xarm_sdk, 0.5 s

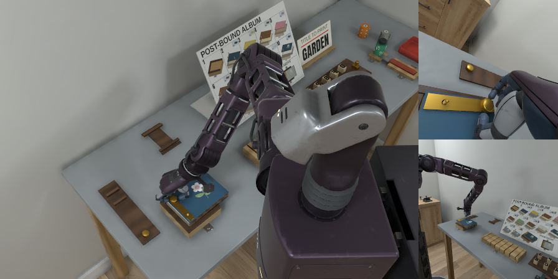R 306 -333 860, 0 -1 -100, 98 19 0, 16, tips 14 19 91, 14 59 92, 6 36 57, -8 35 49, -19 34 45. Base. Camera 214 313 1895, -1 -64 -77, -100 2 0
arm.set_servo_cartesian([306.4, -332.9, 860.1, 179.9, 0.4, 100.9])
arm.set_gripper_position(170)
arm.move_thumb(13.8, 18.9, 90.8)
arm.move_index(14.1, 58.9, 91.7)
arm.move_middle(5.5, 36.4, 56.9)
arm.move_ring(-8.2, 35.2, 49.3)
arm.move_little(-18.6, 34.2, 44.6)
base.move(0.0, 0.0, 0.0)

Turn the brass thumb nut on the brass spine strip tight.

arm.set_servo_cartesian([306.6, -332.3, 860.2, 180.1, 0.2, 120.9])
arm.move_thumb(13.8, 18.8, 90.9)
arm.move_index(13.9, 59.5, 91.6)
arm.move_middle(5.5, 36.6, 61.3)
arm.move_ring(-8.2, 34.4, 54.0)
arm.move_little(-18.1, 33.2, 47.8)
